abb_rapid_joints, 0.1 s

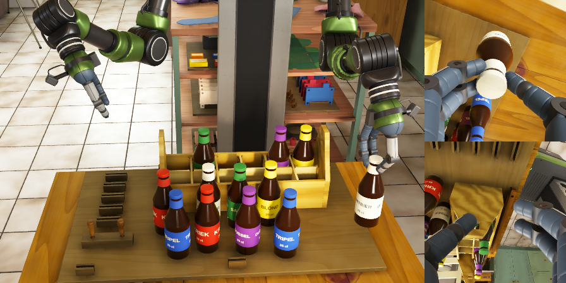R joints 30 22 103 44 -105 154, 532 -360 1024, -13 31 -94, -92 -39 0, 39, tips 0 -28 146, 12 27 147, -12 27 147. L joints 3 26 91 -13 -79 -162, 670 274 984, 0 0 -100, 92 39 0, 17, tips 0 16 144, 12 -18 146, -12 -18 146. Torso joints 664. Base. Camera 1645 1 1599, -86 -7 -51, -8 100 0
T_ROB_R: MoveAbsJ [29.8,21.6,103.2,44.1,-105.2,153.9], vmax, fine, tool0;
T_ROB_R: g_MoveTo 38.7;
T_ROB_R: Set_thumb [0.0,-28.4,145.5];
T_ROB_R: Set_index [11.5,27.3,146.8];
T_ROB_R: Set_middle [-11.5,27.4,146.8];
T_ROB_L: MoveAbsJ [2.8,26.1,91.1,-13.1,-78.9,-161.9], vmax, fine, tool0;
T_ROB_L: g_MoveTo 16.7;
T_ROB_L: Set_thumb [0.0,16.0,144.2];
T_ROB_L: Set_index [11.5,-17.7,146.1];
T_ROB_L: Set_middle [-11.5,-17.8,146.0];
Set_torso [664.2];
Set_base [0.0,0.0,0.0];

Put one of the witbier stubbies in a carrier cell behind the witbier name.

T_ROB_R: g_MoveTo 38.9;
T_ROB_R: Set_thumb [0.0,-28.5,145.9];
T_ROB_R: Set_index [11.5,27.0,146.7];
T_ROB_R: Set_middle [-11.5,27.1,146.7];
T_ROB_L: MoveAbsJ [0.7,29.2,97.4,-14.1,-88.5,-162.5], vmax, fine, tool0;
T_ROB_L: g_MoveTo 1.7;
T_ROB_L: Set_thumb [0.0,-3.6,134.7];
T_ROB_L: Set_index [11.5,0.0,139.2];
T_ROB_L: Set_middle [-11.5,-1.0,139.4];
Set_base [0.0,-0.1,0.0];
